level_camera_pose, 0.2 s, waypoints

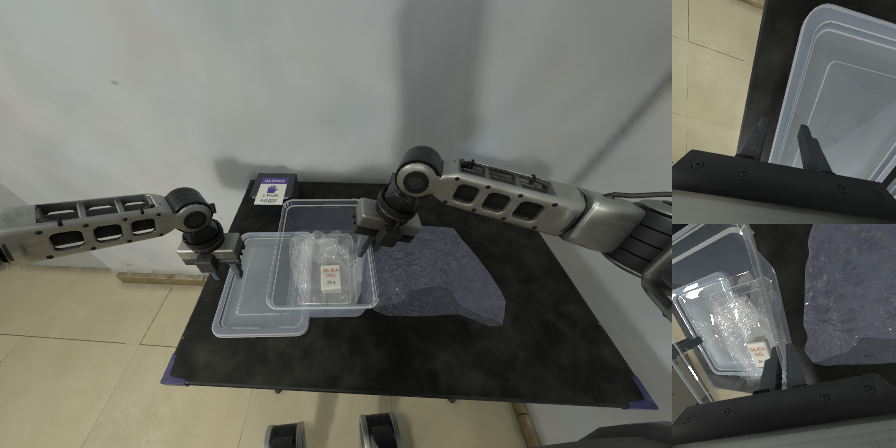R 62 416 300, -29 96 0, 96 29 2, 7. L -252 501 297, 0 100 0, 100 0 3, 40. Base. Head -5 48. Camera 526, 0 74 67, 100 0 0
R515604325471596500596529502007 L437625324500600500600500503040 B500500500 E500500

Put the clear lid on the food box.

R515604325470595500595530502000 L437627324500600500600500503040
